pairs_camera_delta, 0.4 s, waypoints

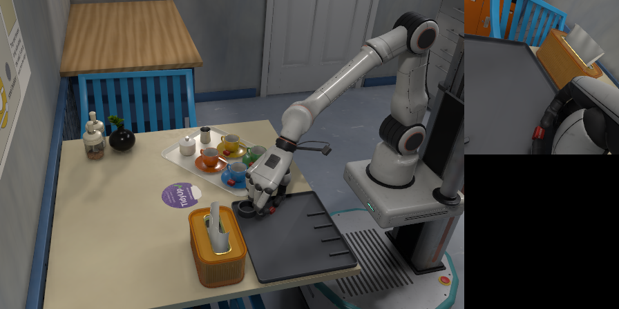R 115 169 1339, -3 83 56, -66 41 -63, 10, tips 24 44 155, 25 90 157, 9 61 105, -14 57 94, -30 56 84. Base. Camera 1655, 3 -82 -57

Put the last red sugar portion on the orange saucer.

position x=+0 y=+0 z=+0 grip=-7 thumb thumb_x=+0 thumb_y=+5 thumb_z=+0 index index_x=+1 index_y=-5 index_z=+0 middle middle_x=+0 middle_y=+1 middle_z=+0 ring ring_x=+0 ring_y=+0 ring_z=+0 little little_x=+0 little_y=+0 little_z=-1 | base forward=+0 left=+0 turn_left=+0.0
